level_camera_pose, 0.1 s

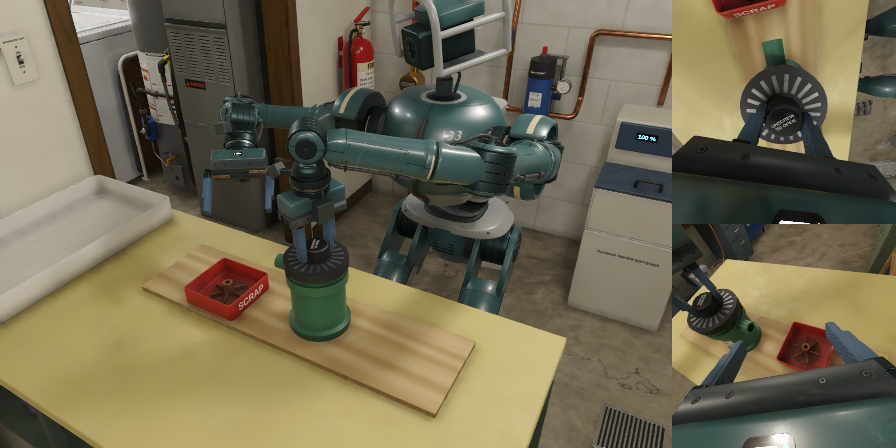R -213 531 949, 1 58 -82, -100 0 -1, 110. L -56 550 819, 1 100 0, 82 -1 57, 47. Base. Camera 730, -2 52 85, 100 4 0
R447633487501558418400500499110 L486637455501600500582499557047 B500500500

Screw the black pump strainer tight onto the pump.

L486638455500600499600500509037
